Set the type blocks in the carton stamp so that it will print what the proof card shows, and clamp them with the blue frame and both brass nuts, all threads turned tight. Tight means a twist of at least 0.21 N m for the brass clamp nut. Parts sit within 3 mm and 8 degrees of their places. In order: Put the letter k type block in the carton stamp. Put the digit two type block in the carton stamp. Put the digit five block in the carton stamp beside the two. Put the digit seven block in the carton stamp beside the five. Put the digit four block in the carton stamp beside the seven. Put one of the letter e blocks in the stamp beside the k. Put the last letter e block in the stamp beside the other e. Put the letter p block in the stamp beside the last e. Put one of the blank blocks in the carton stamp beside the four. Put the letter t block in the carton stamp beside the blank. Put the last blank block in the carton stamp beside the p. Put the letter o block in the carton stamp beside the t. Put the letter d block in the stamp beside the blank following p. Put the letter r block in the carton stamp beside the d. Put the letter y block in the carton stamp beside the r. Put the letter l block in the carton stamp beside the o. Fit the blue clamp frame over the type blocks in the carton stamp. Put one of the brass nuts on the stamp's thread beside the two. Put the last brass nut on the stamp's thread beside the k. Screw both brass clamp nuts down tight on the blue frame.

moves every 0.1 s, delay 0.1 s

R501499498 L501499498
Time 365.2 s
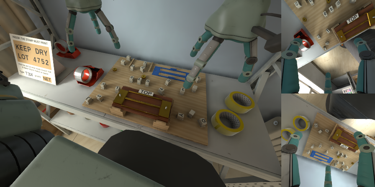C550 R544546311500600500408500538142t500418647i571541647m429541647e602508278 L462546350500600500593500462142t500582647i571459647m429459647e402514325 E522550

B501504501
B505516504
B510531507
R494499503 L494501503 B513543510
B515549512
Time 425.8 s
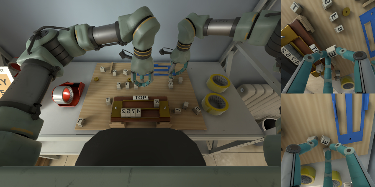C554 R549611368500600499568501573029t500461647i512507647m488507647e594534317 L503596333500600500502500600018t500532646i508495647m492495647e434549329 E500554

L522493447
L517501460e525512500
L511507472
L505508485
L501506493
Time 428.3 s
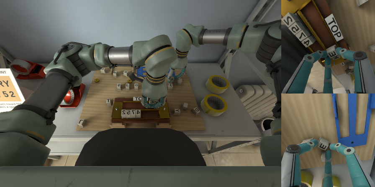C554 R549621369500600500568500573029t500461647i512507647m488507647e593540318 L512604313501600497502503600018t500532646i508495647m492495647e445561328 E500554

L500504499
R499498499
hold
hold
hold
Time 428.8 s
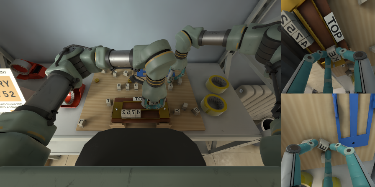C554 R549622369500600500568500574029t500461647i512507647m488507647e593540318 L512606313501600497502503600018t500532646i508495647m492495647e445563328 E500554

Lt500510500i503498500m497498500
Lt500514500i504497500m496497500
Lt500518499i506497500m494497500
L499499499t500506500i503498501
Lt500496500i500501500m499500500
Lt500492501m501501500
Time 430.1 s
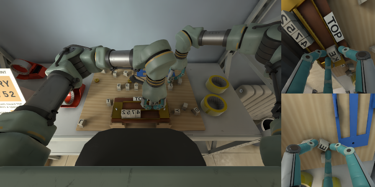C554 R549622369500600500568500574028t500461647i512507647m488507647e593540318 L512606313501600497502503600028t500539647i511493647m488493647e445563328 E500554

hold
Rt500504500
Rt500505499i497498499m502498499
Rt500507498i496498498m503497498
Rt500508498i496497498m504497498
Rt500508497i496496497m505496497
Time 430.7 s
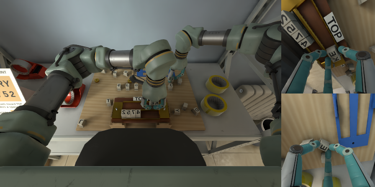C554 R549622369500600500568500574021t500467647i509506647m490506647e593540318 L512606313501600497502503600028t500539647i511493647m488493647e445563328 E500554

Rt500508498i496495497m506495497
Ri496494496m506494496
hold
hold
L499490499
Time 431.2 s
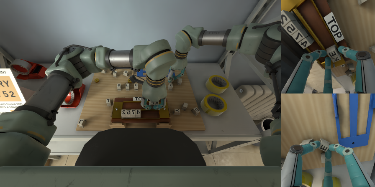C554 R549622369500600500568500574019t500468647i509505646m492505646e593540318 L512606313501600497502503600028t500539647i511493647m488493647e445563328 E500554

L498481500
L491473509
R499497499 L481474520500501500500
R499490499 L468484536500502500500
R497481498 L458497547501503500500i501500500
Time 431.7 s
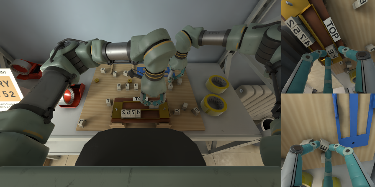C554 R549622369500600500568500574019t500468647i509505646m492505646e593540318 L510599316501600497502503600028t500539647i511493647m488493647e442557329 E500554

R492471491500497500500 L452508554501504501500
R484465481500493500500 L451512557501504501500e454498492
R473465467500487500500 L451513557501504501500e459499491
R464469455500482500500 L451513556502505500500e465501491
R458474448500478499500 L451513556502505501500e472500492
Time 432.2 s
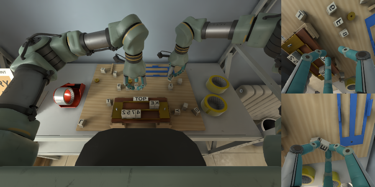C554 R545611364500600500563500578019t500468647i509505646m492505646e594533317 L493601338501600497507503600029t500539647i512493647m488493647e424554327 E500554

R455476445500475499500 L451513556502505501500
R455478445499473500500 L451514557502504501500
R455478445499472500500 L452514556502504500500
R456479445499473500500 L455514553
R456479445499475500500 L460514547501503500500
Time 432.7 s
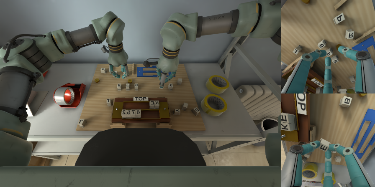C554 R527602343500600500532499595019t500468647i509505646m492505646e589524317 L473608362500600499514501599029t500539647i512493647m488493647e414553324 E500554

R459483448499479500500 L469515535
R463487454499484500500 L479515524
R472497465500489500500 L489510512
R481504475
R491507486500497501500 L500500500
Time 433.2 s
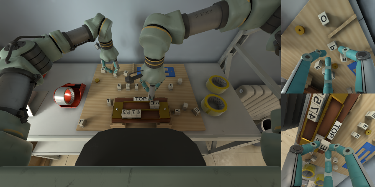C554 R510596323501600500503500600019t500468647i509505646m492505646e577518319 L461614377500600499516501599029t500539647i512493647m488493647e414555324 E500554

R497504493
hold
hold
hold
hold
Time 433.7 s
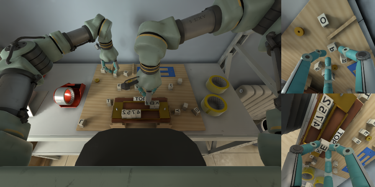C554 R507598320500600500501500600019t500468647i509505646m492505646e575520320 L460615377500600500516500599029t500539647i512493647m488493647e414555324 E500554

hold
hold
R502499499 L502498499
hold
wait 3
R500506498500501499500 L501506497
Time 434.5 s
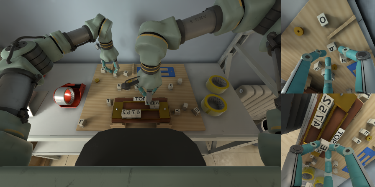C554 R508598320500600500501500600019t500468647i509505646m492505646e575520320 L461615377500600500516500599029t500539647i512493647m488493647e415555324 E500554

R500513497500501498500 L501513497
R500518497 L501520497
R500518498 L500520499
R501515498 L500515499
R501511498
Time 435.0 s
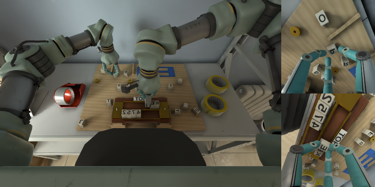C554 R508603320502600500501500600019t500468647i509505646m492505646e573523322 L461620377500600499516501599029t500539647i512493647m488493647e415559324 E500554

R502507498
R502504498
hold
R501500499
hold
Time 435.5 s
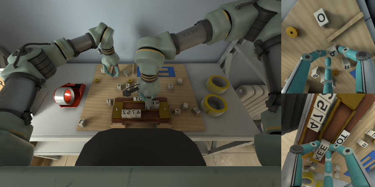C554 R508607320502600500501500600019t500468647i509505646m492505646e573525322 L461622377500600500516500599029t500539647i512493647m488493647e415560324 E500554

hold
Rt500494500i508505500m492505500
Rt500490500i508505499
Rt500488499m492504499
Rt500495500i505503500m495502500
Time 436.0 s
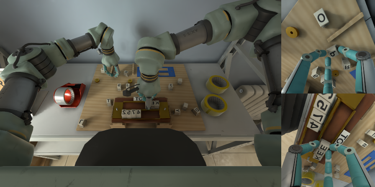C554 R508607320502600500502500600027t500464647i513508645m488508646e573525322 L461622377500600500516500599029t500539647i512493647m488493647e415560324 E500554

Rt500502500i500500501m500499500
Rt500505500i498498501m502499501
Rt500504500i497498501m502498501
hold
hold
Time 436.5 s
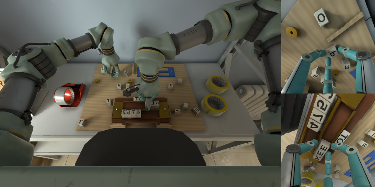C554 R508607320502600500501500600032t500462646i515509646m486509646e573525322 L461622377500600500516500599029t500539647i512493647m488493647e415560324 E500554

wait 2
Lt500493500i496502500m503502500
hold
Lm503502500
Lt500496500i498501499
Lt500494499i498502498m502501499
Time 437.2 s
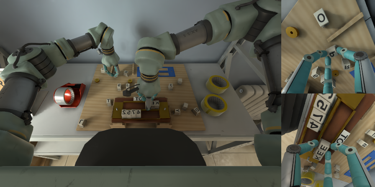C554 R508607320502600500501500600030t500462646i514508646m486508647e573525322 L461622377500600500516500599021t500534647i509494648m490494647e415560324 E500554

Lt500492499i498502497m503502499
Lt500491498i497503497m504503498
Lt500491498i497504497m504504498
Li497506498m504506497
Lt500493497i496507498m504507496
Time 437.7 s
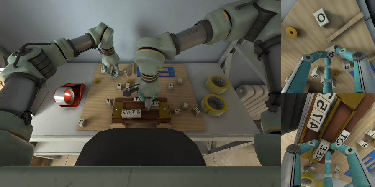C554 R508607320502600500501500600030t500462646i514508646m486508647e573525322 L461622377500600500516500599019t500531647i509494646m491493647e415560324 E500554

hold
hold
R500490499 L501490498
R501482500500502500500 L502481497501502500500
R507474504500510500500 L506470491501510500500
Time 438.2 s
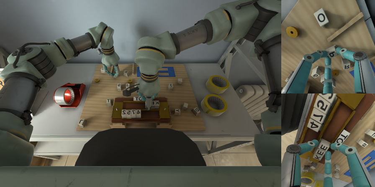C554 R508606320502600500502500600030t500462646i514508646m486508647e573525322 L461621377500600500516500599018t500532646i509495647m492495646e415560323 E500554

R514474509500520500500 L512467483500521500500
R523482516500532500500 L519469474500533500500
R528492521500541500500 L524475468500542501500
R529501523500547500500 L526482466500547501500
R528505522500549500500 L525486467500548500500
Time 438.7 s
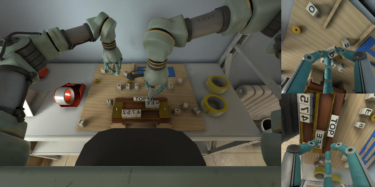C554 R515598326502600499538500592030t500462646i514508646m486508647e581521319 L467610369500600501552500585018t500532646i509495647m492495646e413551324 E500554

R526507520500549500500 L523488468499548500500
R524507518501549500500 L521489469499548500500
R522506517501549500500 L521489471500549500500
R522506517501549500500 L520489472500549500500e507490502
R522505517500549500500 L520490472500549500500
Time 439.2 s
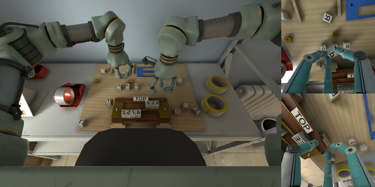C554 R525601334500600499589500545030t500462646i514508646m486508647e591526317 L476605356500600501595500531018t500532646i509495647m492495646e413545324 E500554

R522505517500549500500 L520490472499548500500
R521505516500549500500 L520490472499548500500
R520506516501549499500 L519489473499548500500
R520505516501549499500 L519490472500549500500
R521505516501549499500 L520490472500549499500
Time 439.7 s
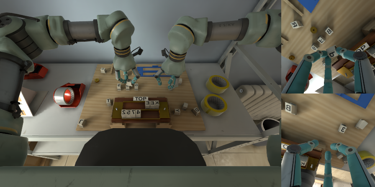C554 R534604341500600499597500476030t500462646i514508646m486508647e598531314 L484601345500600500593500462018t500532646i509495647m492495646e417539324 E500554

R521505517501549500500 L521490470500549499500
R522506517500549500500 L521489469500548500500
R522506517500549500500 L523489467500548500500
R523507518500549499500 L524488466500548500500e520488503
R524507520501549499500 L525490465499545500500e523492504
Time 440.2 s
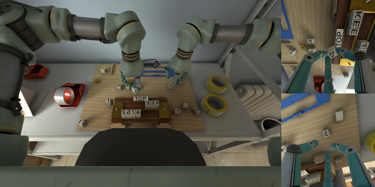C554 R544607349499600499558500418030t500462646i514508646m486508647e603536312 L493597333500600501546500411018t500532646i509495647m492495646e423533325 E500554

R526508521501549499500 L524493465500540500500
R526509521501546500500 L520501470500529500500
R526511520500540500500 L515506477500519500500
R522512517500530500500 L508507487
R516513513500519499500 L503504494
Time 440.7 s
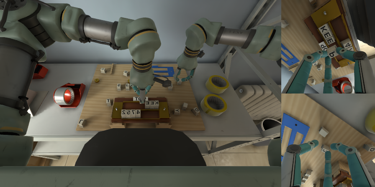C554 R555611358499600500495500400030t500462646i514508646m486508647e606542311 L502597321500600500500500400018t500532646i509495647m492495646e432531327 E500554

R509509508500510499500
L499499498
hold
R499499499501500500500
hold
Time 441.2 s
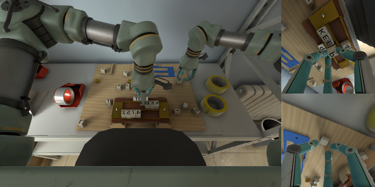C554 R558615361500600499483499402030t500462646i514508646m486508647e607544311 L502598320500600500499500400018t500532646i509495647m492495646e433531327 E500554

hold
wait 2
R499498498
R498497498 L497499499
hold
hold
